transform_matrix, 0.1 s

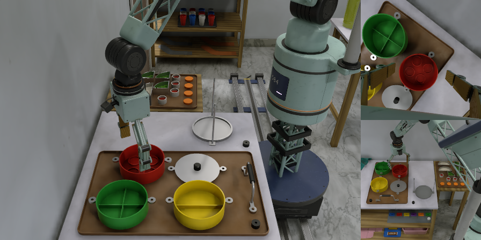R 881 264 87, 0 0 -100, 6 -100 0, 168. Base. Camera 1088 1148 867, -31 -75 -59, -92 38 0
matrix: 0.998 0.059 0.004 0.881 0.059 -0.998 0.000 0.264 0.004 0.000 -1.000 0.087; gripper: 0.168
base: 0.000 0.000 0.000

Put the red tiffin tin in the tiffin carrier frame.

matrix: 1.000 0.007 0.004 0.865 0.007 -1.000 0.000 0.267 0.004 0.000 -1.000 0.088
